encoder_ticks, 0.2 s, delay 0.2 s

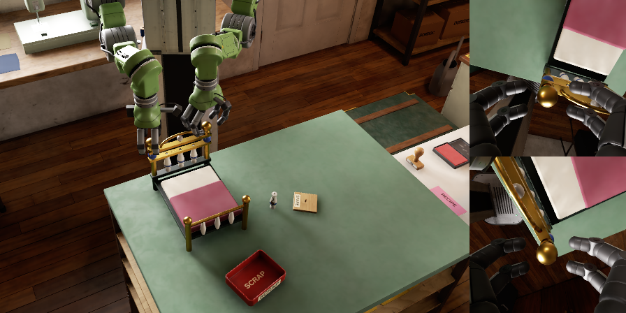R joints -20 -16 63 68 115 154 134, 449 -62 182, 0 0 -100, 100 2 0, 53, tips 19 -34 130, 18 34 130, -18 33 130, -18 -33 130. L joints -20 -39 75 79 64 -152 -146, 376 92 184, 0 0 -100, 66 -76 0, 52, tips 19 34 131, 18 -34 131, -18 -35 130, -18 34 131. Torso joints 842. Base. Camera 1484 98 1117, -72 5 -69, 4 100 3
1818,1867,2760,2825,3355,3800,3572,53,19,-34,130,18,34,130,-18,33,130,-18,-33,130,1826,1601,2899,2946,2774,317,389,52,19,34,131,18,-34,131,-18,-35,130,-18,34,131,842,0,0,2048

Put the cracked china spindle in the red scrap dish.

1820,1839,2861,2768,3316,3839,3460,49,19,-33,130,18,33,130,-18,32,130,-18,-32,130,1832,1565,3007,2882,2752,307,570,49,19,33,131,18,-33,131,-18,-32,130,-18,33,131,842,0,0,2048
